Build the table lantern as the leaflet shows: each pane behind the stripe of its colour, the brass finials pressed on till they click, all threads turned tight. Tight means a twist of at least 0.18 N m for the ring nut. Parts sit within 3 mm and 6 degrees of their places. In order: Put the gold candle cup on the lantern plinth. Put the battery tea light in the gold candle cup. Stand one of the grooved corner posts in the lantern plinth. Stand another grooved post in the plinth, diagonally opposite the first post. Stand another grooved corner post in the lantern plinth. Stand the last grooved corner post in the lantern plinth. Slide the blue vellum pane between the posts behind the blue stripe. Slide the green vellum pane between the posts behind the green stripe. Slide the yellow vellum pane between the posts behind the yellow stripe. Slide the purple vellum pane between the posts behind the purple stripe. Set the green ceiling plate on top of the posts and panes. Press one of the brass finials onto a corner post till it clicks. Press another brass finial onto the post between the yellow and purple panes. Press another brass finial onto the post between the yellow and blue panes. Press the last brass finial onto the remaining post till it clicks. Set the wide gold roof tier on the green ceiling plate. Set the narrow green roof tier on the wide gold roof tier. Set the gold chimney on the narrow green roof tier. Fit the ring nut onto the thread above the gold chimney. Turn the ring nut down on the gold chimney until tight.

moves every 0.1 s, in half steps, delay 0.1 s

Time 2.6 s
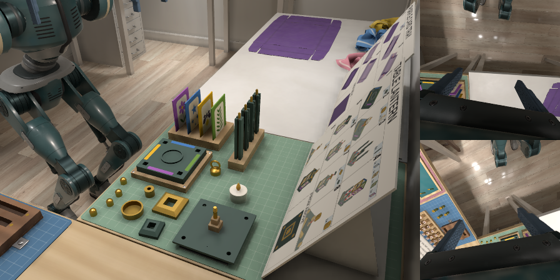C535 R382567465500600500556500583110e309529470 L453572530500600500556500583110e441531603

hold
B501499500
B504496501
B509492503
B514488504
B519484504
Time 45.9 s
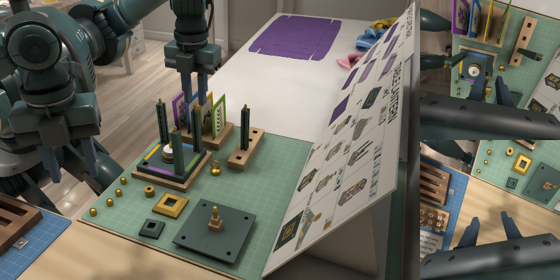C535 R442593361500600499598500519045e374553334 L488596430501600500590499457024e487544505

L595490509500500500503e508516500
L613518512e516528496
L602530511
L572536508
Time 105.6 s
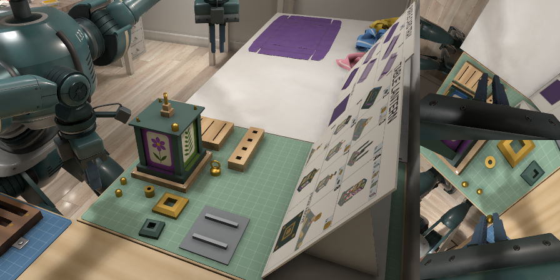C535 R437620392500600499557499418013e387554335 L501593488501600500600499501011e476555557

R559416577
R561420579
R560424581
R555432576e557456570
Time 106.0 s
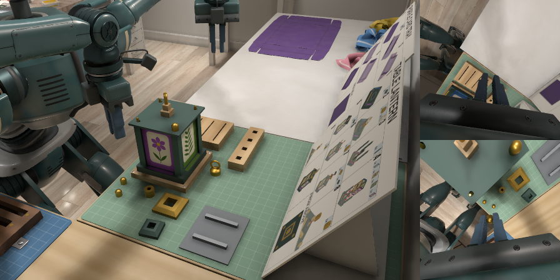C535 R450602409500600499557500418013e402540348 L501593488501600500600499501011e476555557

R539466551
R520500526
hold
R502504500
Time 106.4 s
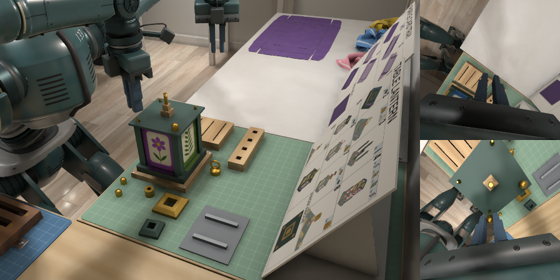C535 R457596419500600500557500418013e411535359 L501593488501600500600499501011e476555557

R500502500
hold
R500502500
R498512500
R498522501
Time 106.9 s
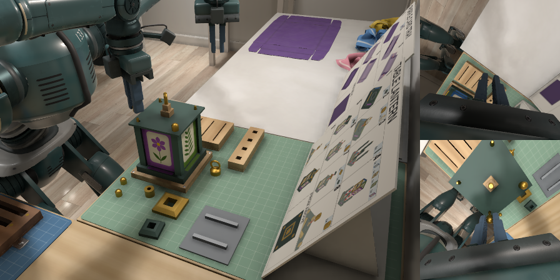C535 R457597419500600500557500418013e412535359 L501593488501600500600499501011e476555557

R498524501
R500524500
R500522500
R500522500
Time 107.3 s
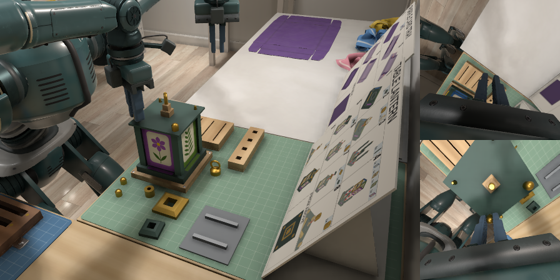C535 R457602419500600500557500418013e413536359 L501593488501600500600499501011e476555557

R500522500
R498526500
R499528498
hold
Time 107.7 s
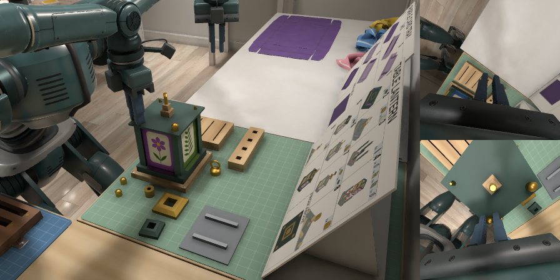C535 R457604419501600500557499418014e414537358 L501593488501600500600499501011e476555557

hold
R499512498
R499504498500500502510
R500502498500500502505
hold
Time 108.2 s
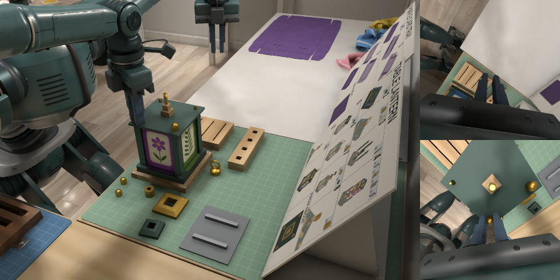C535 R456604419500600500557500418015e414537358 L501593488501600500600499501011e476555557

R500502500
R500500500
R500490500
R500478498
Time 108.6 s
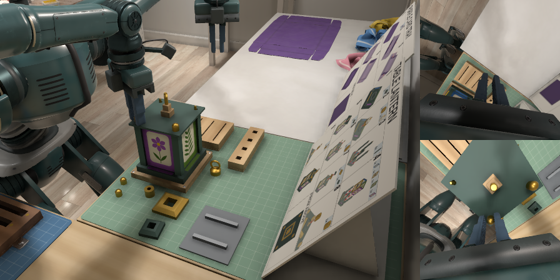C535 R456603419500600500557500418018e414537358 L501593488501600500600499501011e476555557

R500474498
R500476500500502500500
R500486500
hold
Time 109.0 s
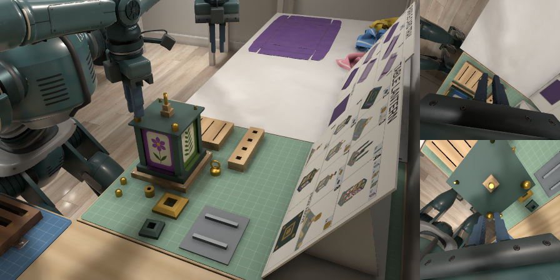C535 R456598419500600500557500418018e413536359 L501593488501600500600499501011e476555557

R500500500
R500500500500500500481
hold
hold
hold
